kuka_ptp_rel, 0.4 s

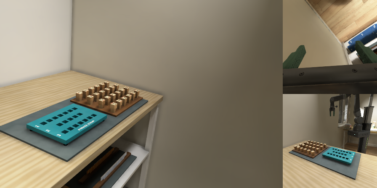R joints 27 20 82 0 78 -27, 428 -257 324, 0 0 -100, 0 100 0, 110. Torso joints 470. Base. Camera 63 654 403, 77 -54 -34, -53 -84 13

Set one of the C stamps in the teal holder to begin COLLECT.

PTP_REL {A1 -2.98, A2 -0.58, A3 1.45, A4 0.00, A5 -0.79, A6 0.98}
